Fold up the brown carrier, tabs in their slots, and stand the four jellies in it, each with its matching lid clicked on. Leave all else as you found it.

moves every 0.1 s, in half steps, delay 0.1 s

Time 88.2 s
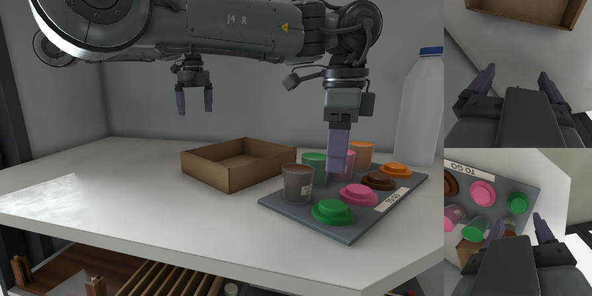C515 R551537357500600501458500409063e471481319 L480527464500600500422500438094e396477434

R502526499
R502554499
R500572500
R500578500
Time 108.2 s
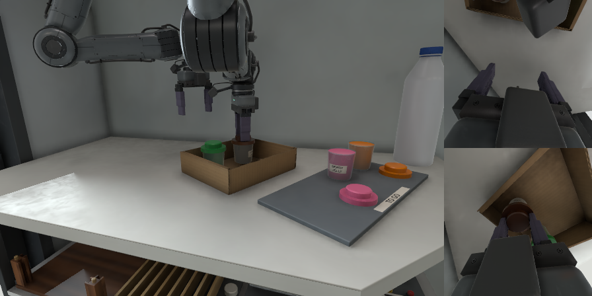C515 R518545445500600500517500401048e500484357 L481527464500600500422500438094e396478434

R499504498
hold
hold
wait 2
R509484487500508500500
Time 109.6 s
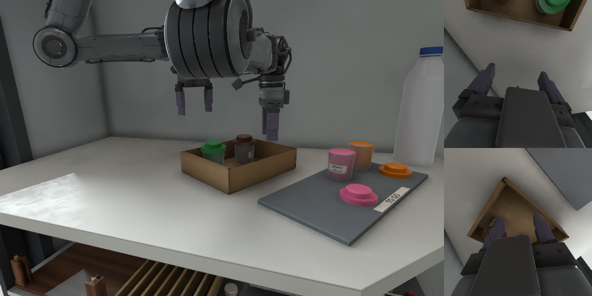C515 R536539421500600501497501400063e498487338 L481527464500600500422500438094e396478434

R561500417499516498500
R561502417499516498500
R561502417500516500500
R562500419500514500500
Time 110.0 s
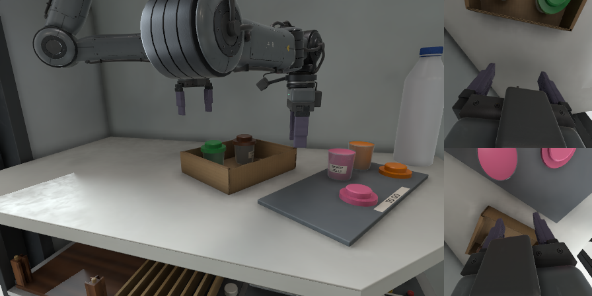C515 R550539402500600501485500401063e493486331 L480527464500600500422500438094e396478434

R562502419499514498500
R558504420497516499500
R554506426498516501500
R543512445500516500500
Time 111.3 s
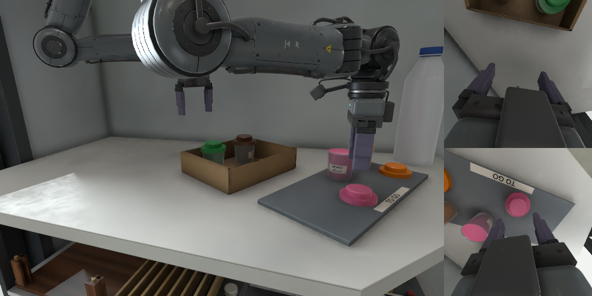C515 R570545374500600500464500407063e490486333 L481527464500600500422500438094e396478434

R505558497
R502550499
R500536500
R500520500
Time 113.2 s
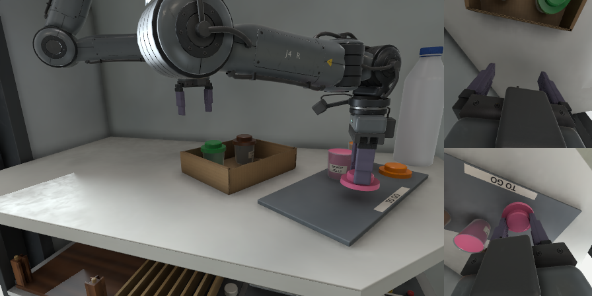C515 R572549374500600501466501406048e491486334 L480527464500600500422500438094e396478434

R523440555500496500500
R528460571498496501500
R529478577498496501500
R530488574501494502500
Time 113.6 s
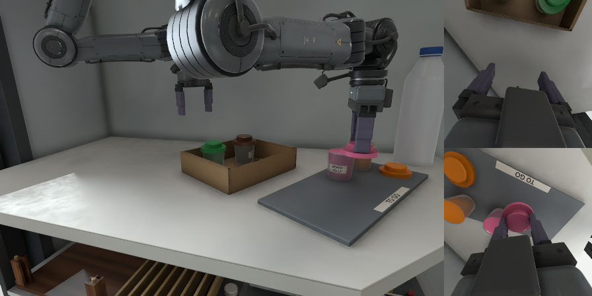C515 R577538387500600500469500405048e500487337 L481527464500600500422500438094e396478434

R527496567503494501500
R519500551502496499500
R513500534500496500500
R508500516
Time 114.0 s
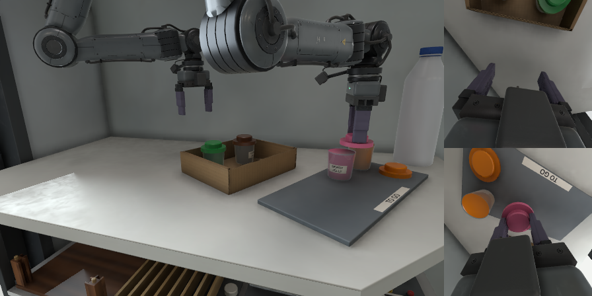C515 R582537401500600500473500404048e509485345 L481527464500600500422500438094e396478434

hold
hold
hold
hold
R482502504
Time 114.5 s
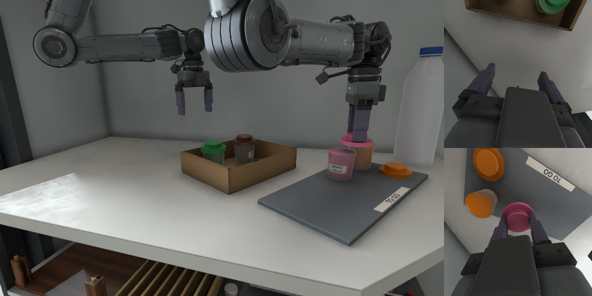C515 R582537402499600500473500404048e511485347 L481527464500600500422500438094e396478434

R465506510
R462514509
R472518506
R486518504
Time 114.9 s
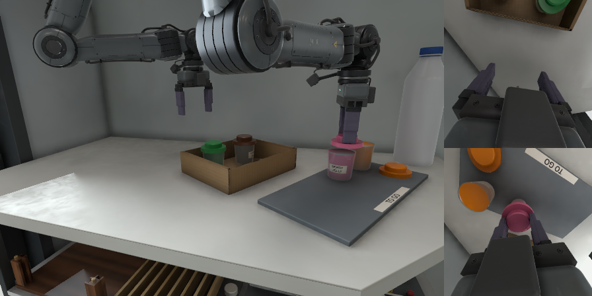C515 R577538403500600500473500404048e508485345 L480527464500600500422500438094e396478434

R496518500
R497520499
R497524499
R497524499
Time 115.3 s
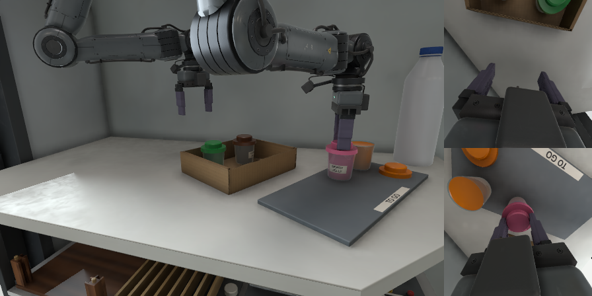C515 R575543404500600500473500404048e506486345 L481527464500600500422500438094e396478434

R497524497
R496526495
R496524495
hold
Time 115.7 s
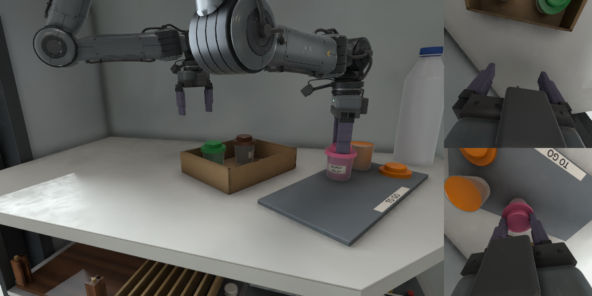C515 R574544404500600500473500404048e506486345 L481527464500600500422500438094e396477434

hold
R499502498500500500500
R502482499500498500500
R503458501500494500500
R497442503500490500500
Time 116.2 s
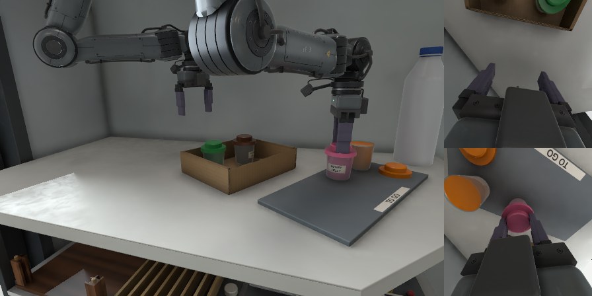C515 R574543403499600500474500403048e506486345 L480527464500600500422500438094e396478434

R473438504500486500500e486500489
R446440503500486500500
R423454505500486500500
R411472508500486500500
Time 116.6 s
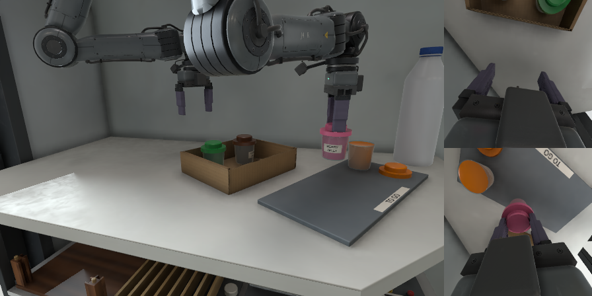C515 R568530404500600500483500401048e503486342 L481527464500600500422500438094e396477434

R404486507500486500500
R402492508500486500500
R402496508501486502500
R402498508501486502500
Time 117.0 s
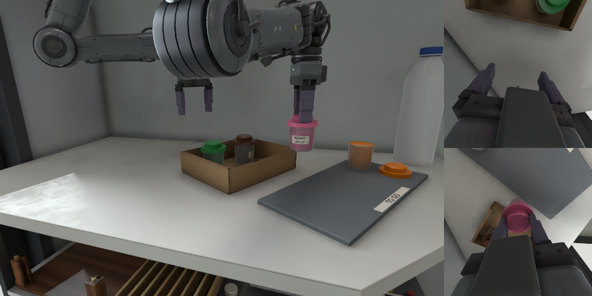C515 R548525406501600500494500400048e496486333 L480527464500600500422500438094e396477434

R404502507498486501500
R404504507498486501500
R409502507501486502500
R417504506501486502500
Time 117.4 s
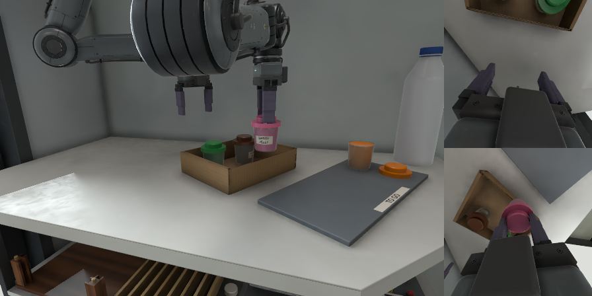C515 R526525407500600500505500400048e493485324 L481527464500600500422500438094e396477434

R436510505500486500500
R458514504500486500500
R481508502
R494502501
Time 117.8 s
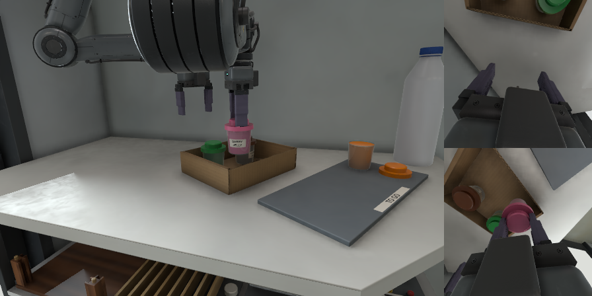C515 R511527408500600500516500401048e494485320 L481527464500600500422500438094e396477434

hold
hold
hold
R502520499
R502544499
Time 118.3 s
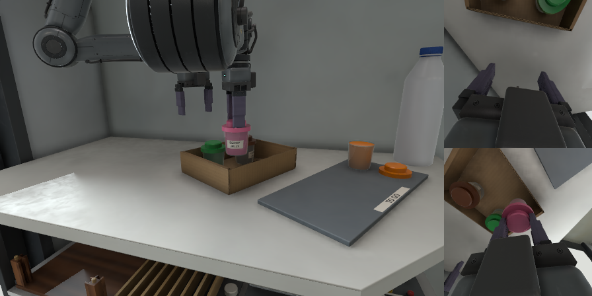C515 R510528408500600500517500401048e493485320 L481527464500600500422500438094e396477434

R500556500
R500556500
R500548500
R500538500
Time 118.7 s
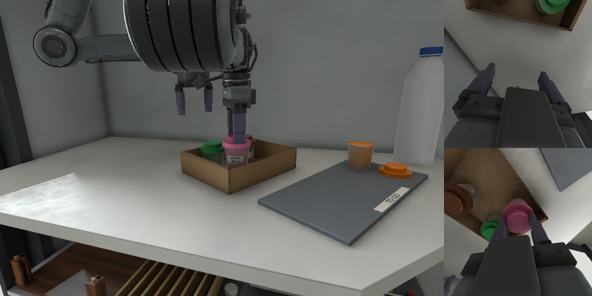C515 R511539408500600500517500401048e493485319 L481527464500600500422500438094e396477434

R500526500
R500518500500500500515
hold
hold
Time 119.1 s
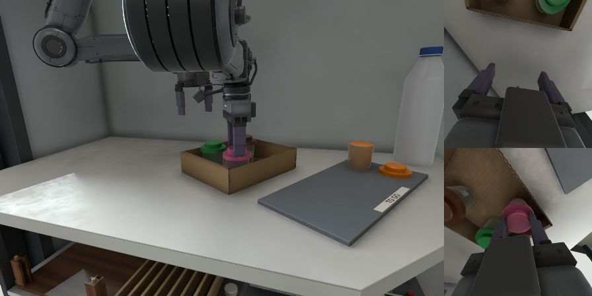C515 R511546408500600500517500401048e493485319 L481527464500600500422500438094e396477434

hold
hold
hold
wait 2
R515484500500506500500
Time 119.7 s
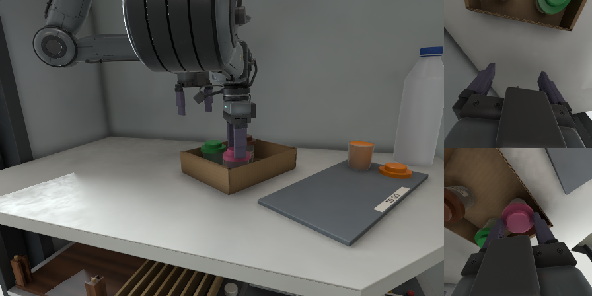C515 R511546408500600500517500401063e493485319 L481527464500600500422500438094e396477434

R536468501500510500500
R566470500500512500500
R590482498500512500500
R600490498500514500500
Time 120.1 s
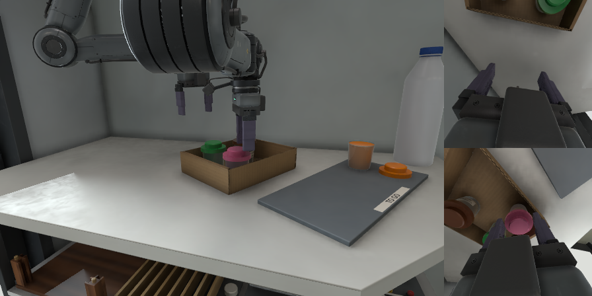C515 R519541408500600500510500401063e492485322 L480527464500600500422500438094e396477434

R605496498500514500500
R607498499500512500500
R605498498499512498500
R605498498499512498500
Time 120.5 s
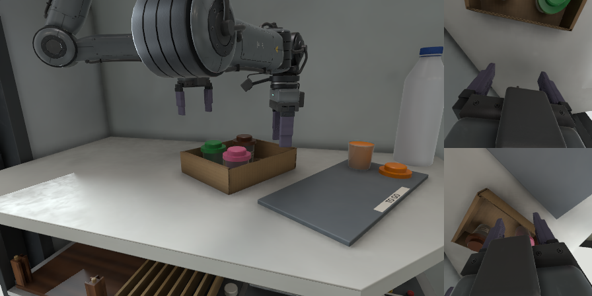C515 R542540408499600500500500400063e492486332 L480527464500600500422500438094e396477434

R607500497499514498500
R605500498499514498500
R605500498500512500500
R605500498502512499500
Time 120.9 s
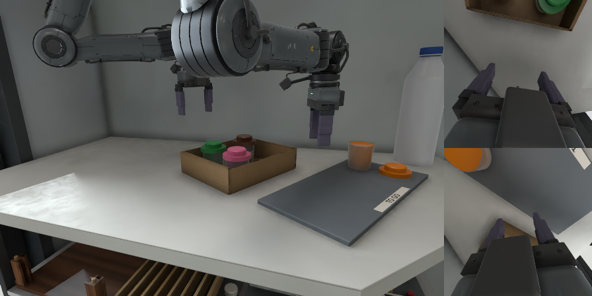C515 R565540407499600500490500401063e502486343 L481527464500600500422500438094e396477434

R606498500501512497500
R605500498499512498500
R605500498499514498500
R602502497499514498500
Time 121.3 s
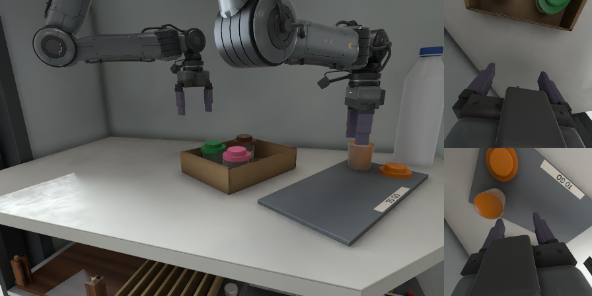C515 R589540407499600500481500402063e516483352 L480527464500600500422500438094e396477434

R593506497500512500500
R572512498500512500500
R548516500499512498500
R523512498501508497500
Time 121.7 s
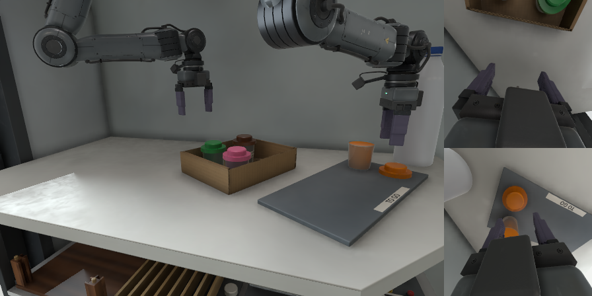C515 R609541407499600500471500404063e532475360 L481527464500600500422500438094e396477434

hold
R499502498500500500500
R498502501
hold
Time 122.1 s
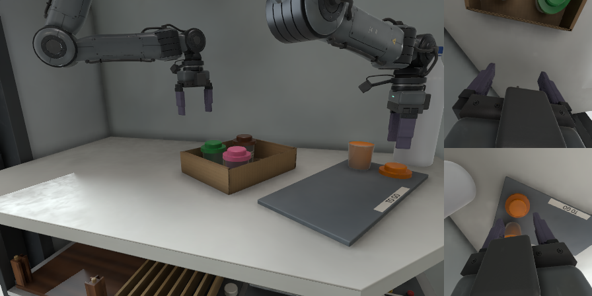C515 R612543406500600500468500405063e535473361 L480527464500600500422500438094e396477434

hold
R502520499
R504542498
R504554500
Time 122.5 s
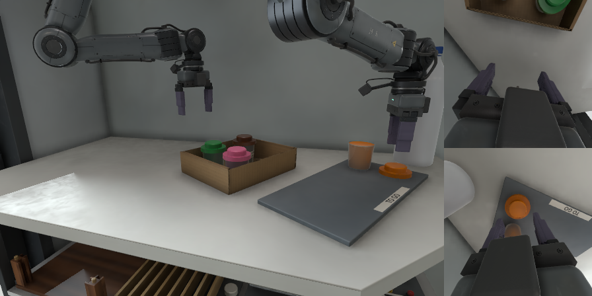C515 R612546406500600500468500405063e535473361 L481527464500600500422500438094e396477434

R503556501
R502548499
R502536499
R500520500
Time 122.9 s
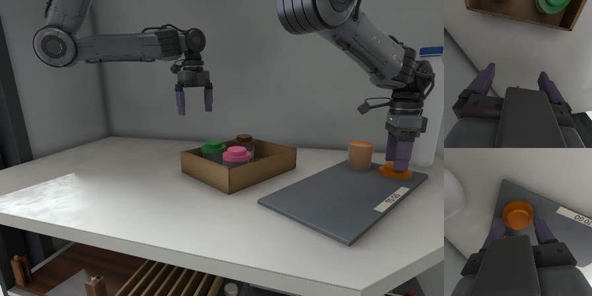C515 R612558406499600500468500405063e539470364 L481527464500600500422500438094e396477434

hold
hold
R500500500500500500483
hold
hold
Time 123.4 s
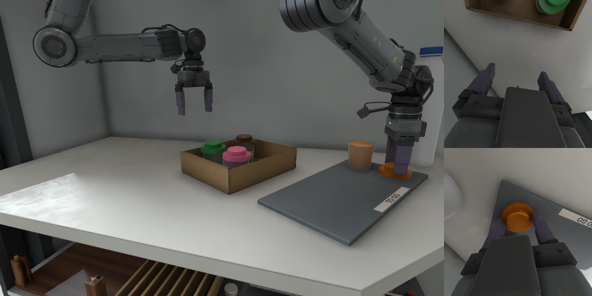C515 R612559407500600500468500405063e540469364 L481527464500600500422500438094e396477434

hold
hold
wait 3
R500480500
R500456500500498500500
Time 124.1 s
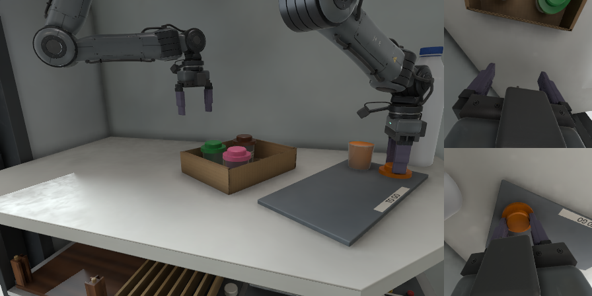C515 R612559407500600500468500405048e540469364 L481527464500600500422500438094e396477434

R500434500
R500418500500498500500
R500408500500498500500
R498404501500498500500
